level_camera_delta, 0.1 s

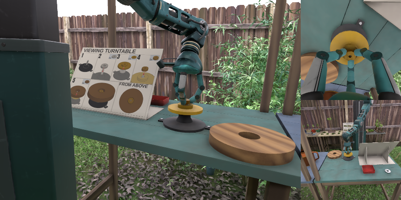R 126 147 681, 1 100 5, 45 -4 89, 23, tips 0 -22 151, 16 9 151, -17 10 151. Base. Camera 239, 1 22 98, 100 -3 0

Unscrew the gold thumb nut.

R500499497500443498485t500526486i474482481m526483483 B500500500
